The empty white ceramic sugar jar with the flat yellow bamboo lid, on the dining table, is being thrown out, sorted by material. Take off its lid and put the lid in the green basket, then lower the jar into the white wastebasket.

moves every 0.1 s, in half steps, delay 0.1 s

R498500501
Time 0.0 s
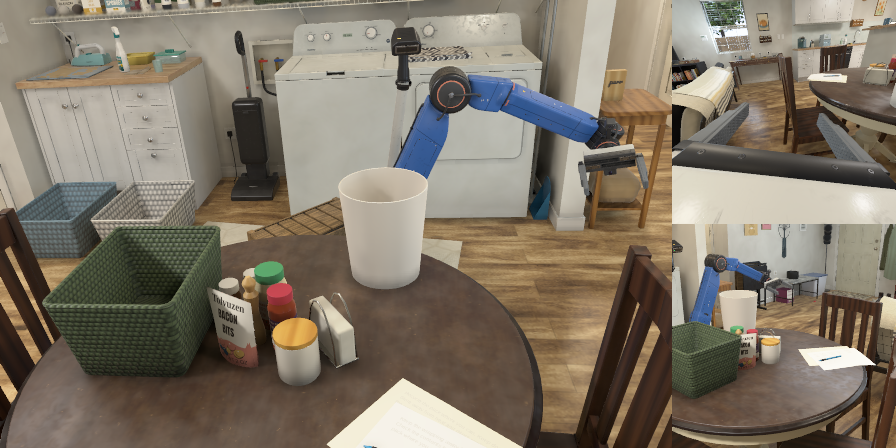C527 R673654581473518405407522530128

R490500497499504496500
R478500491497508493474
R459500481493516488500
R441498473491526482500
R422500463489534476500
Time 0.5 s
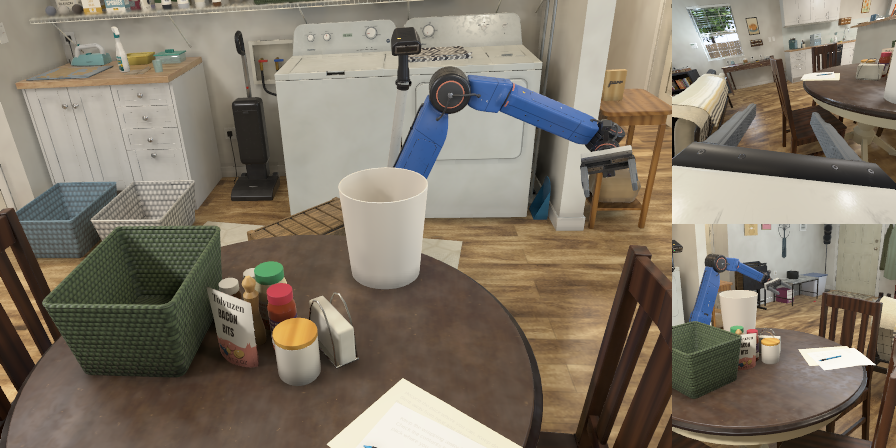C527 R668654578468517407411527535102

R404500455484540470500
R394502450483544466500
R390502451483548466500
R390502451483548466500
R390504451483548466500
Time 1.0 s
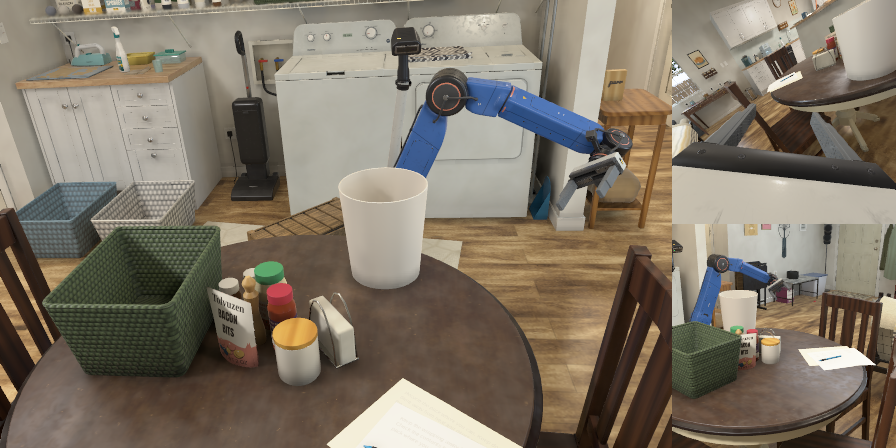C527 R640654565438519424444558560102

R391504453483548466500
R393504452481548466500
R395504452481546466500
R397506453481546466500
R400506454481548466500
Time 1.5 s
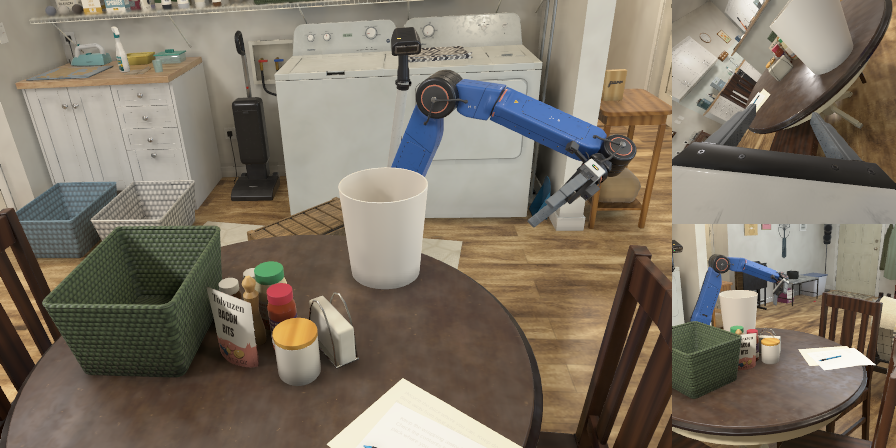C527 R611656552418532452495578562102

R402506455481548466500
R404504455482548468500
R405502456483548470500
R407502458481548471500
R412500458481550471500
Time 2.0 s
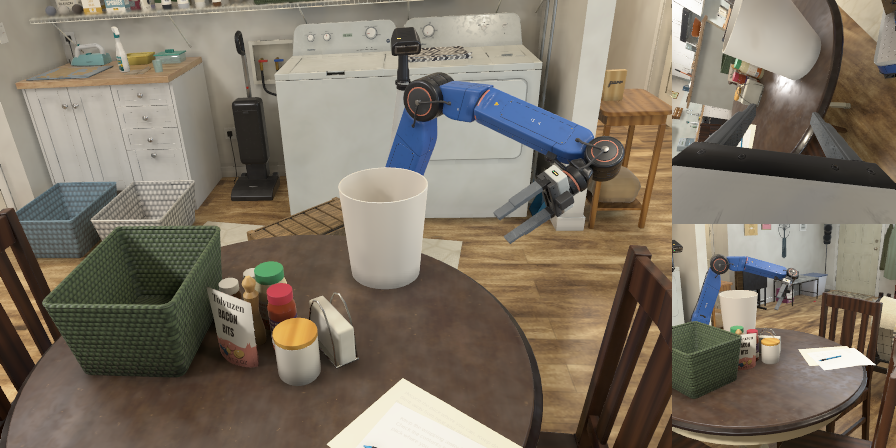C527 R585657539416552484543582539102

R414498459481550473500
R416498459482550475500
R416496459482550475500
R418496458482550475500
R420496457482552475500
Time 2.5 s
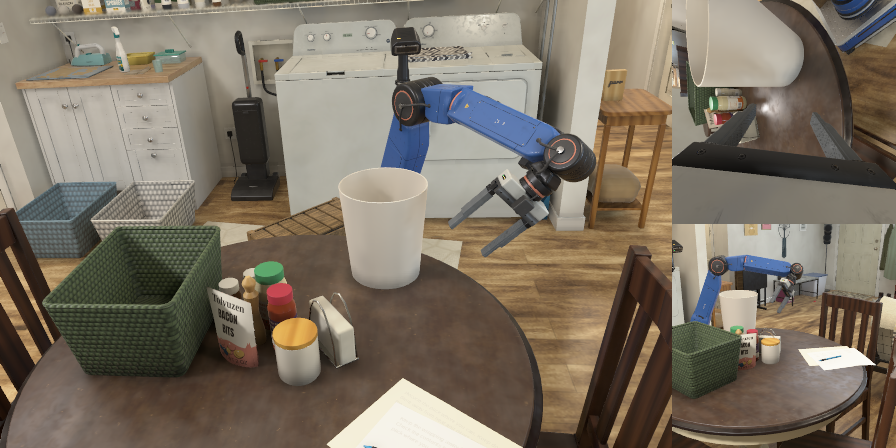C527 R562657527431572511572569497102

R422496456483552477500
R423494458483552477500
R423490460483552478500
R423488460483552478500
R424488462483552478500
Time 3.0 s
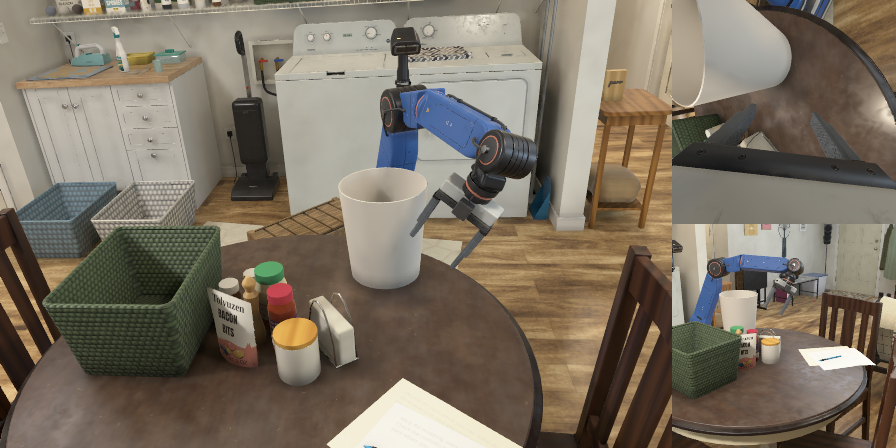C527 R543655516456586525573551455102

R423486465483554478500
R422484469484554480500
R421482470484554480500
R421480470484554480500
R421480470486554480500
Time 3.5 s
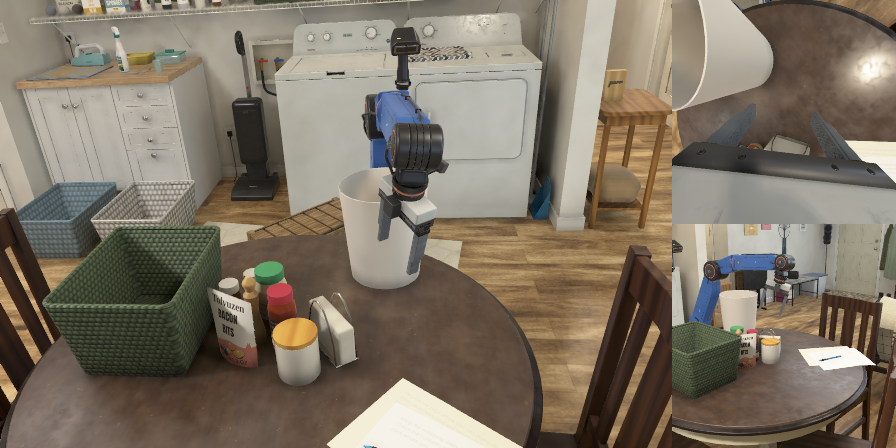C527 R519651505492597525544526414102

R418480469484554480500
R417480467484554480500
R415478467482554481500
R414480464483554483500
R411478463483554483500
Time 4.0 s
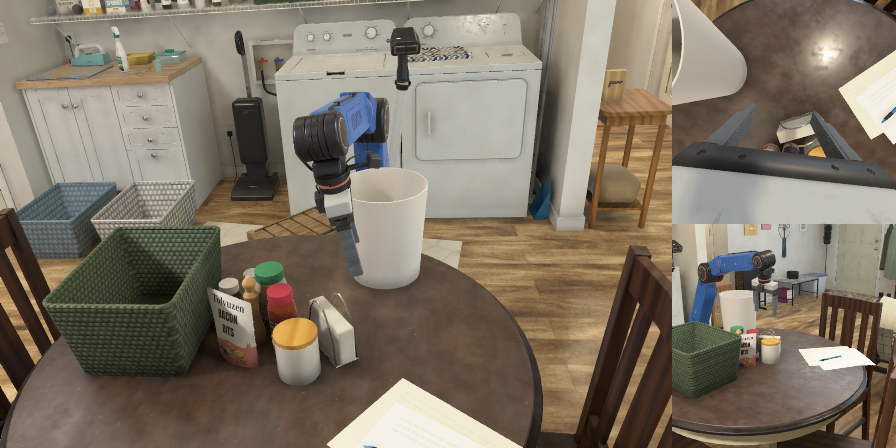C527 R497645496520598507498508400102

R407482458482554481500
R404482455482556481500
R405486452483554483500
R412490452484550485500
R425508453488542485500
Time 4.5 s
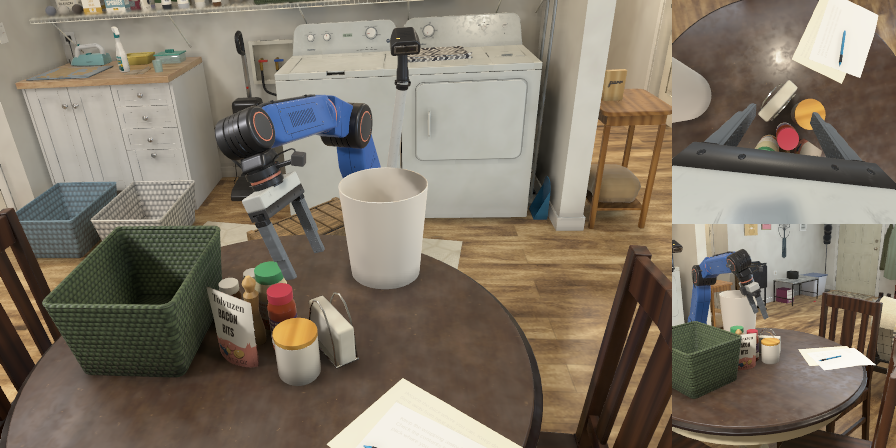C527 R471641483533592479450498413102

R445530456491530488500
R467544463495520493500
R483546472499512498500
R494534483502504499500
R498514494
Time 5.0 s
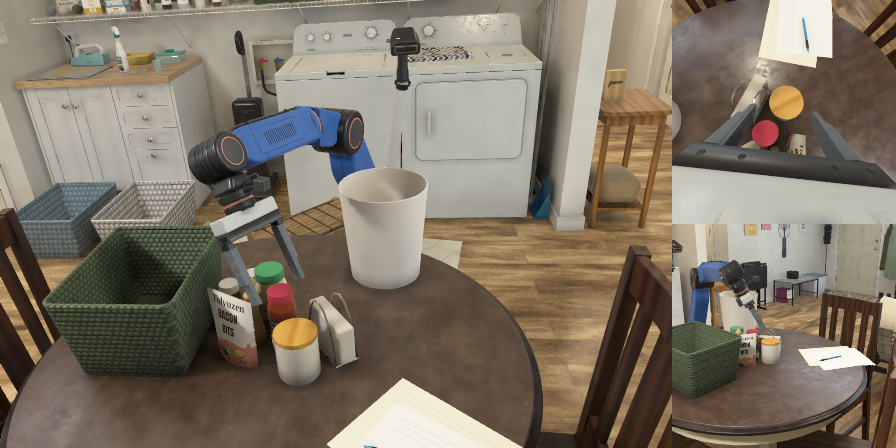C527 R460650473534588468432500426102

hold
hold
hold
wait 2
R502498506
hold
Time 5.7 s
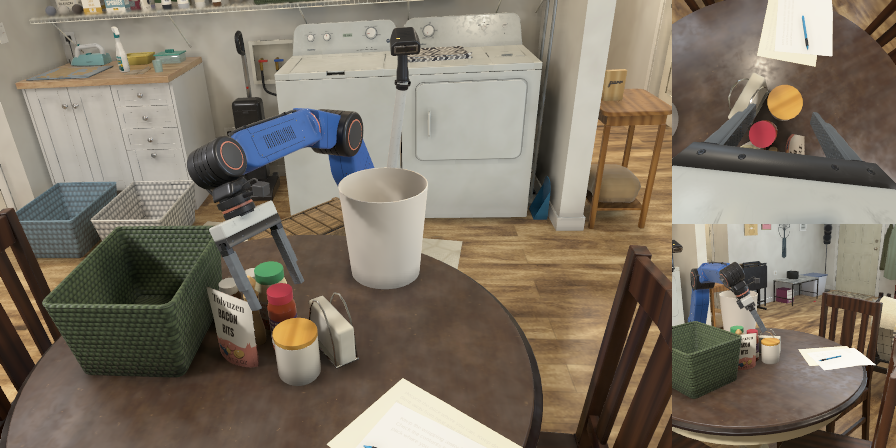C527 R460651472535588469433500426102

hold
hold
R507518495
R514540486
R520558480499500498500
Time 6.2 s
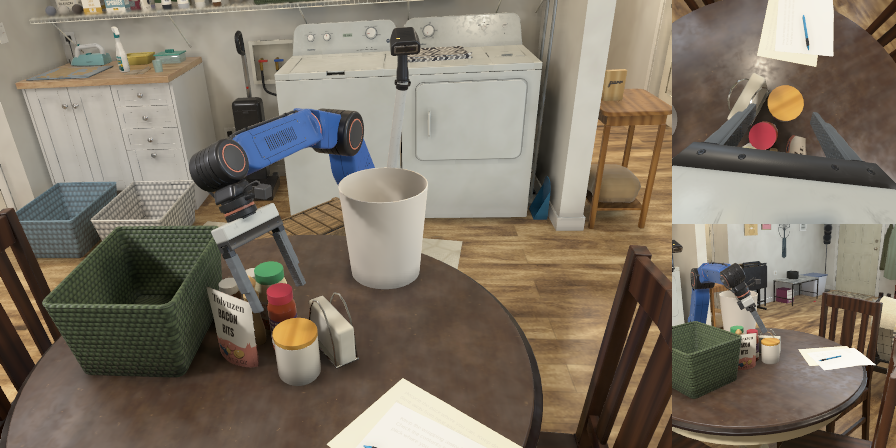C527 R461653472535588469433500426102

R523566476
R522562479
R518552485
R514538491
R511528494
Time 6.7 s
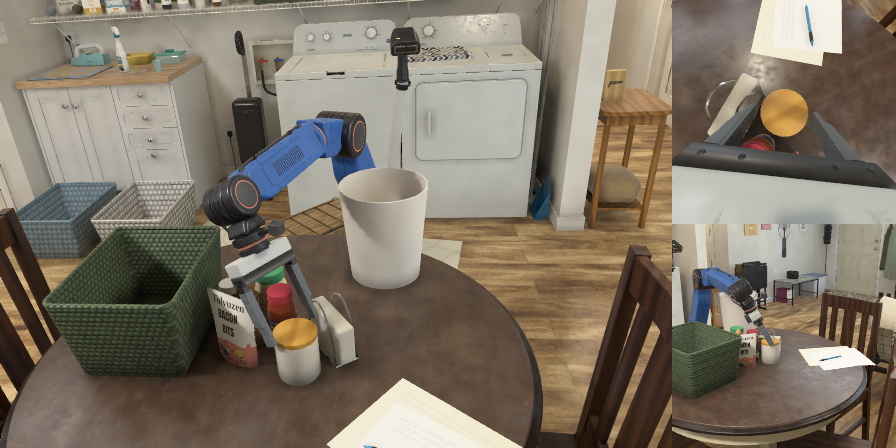C527 R467669466535588469433501426102

R506514498
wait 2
R499498503500500500460
R499498503500500500460
R501500502498500501460
hold
